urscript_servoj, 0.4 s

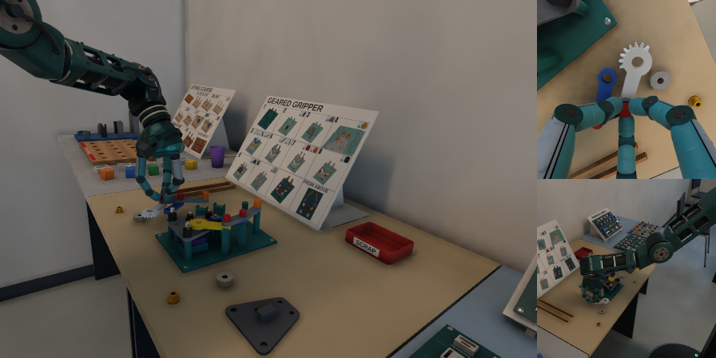R joints -21 37 42 -39 -87 -76, 546 103 58, 0 0 -100, -21 98 0, 9, tips 0 -14 152, 10 6 152, -11 7 153. Torso joints 793. Base. Camera 203 -489 318, 73 61 -31, 66 -75 7
servoj([-0.3621, 0.6464, 0.7246, -0.6866, -1.5128, -1.3302])
rq_move(239)
set_thumb([0.000, -0.014, 0.152])
set_index([0.010, 0.006, 0.152])
set_middle([-0.011, 0.007, 0.153])
set_torso([0.793])
set_base([0.000, 0.000, 0.0000])

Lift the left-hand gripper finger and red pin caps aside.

servoj([-0.3622, 0.6307, 0.7871, -0.6858, -1.5469, -1.3578])
rq_move(255)
set_thumb([-0.001, -0.003, 0.147])
set_index([0.003, 0.001, 0.148])
set_middle([0.001, -0.004, 0.145])
set_torso([0.771])
set_base([0.000, 0.000, 0.0001])
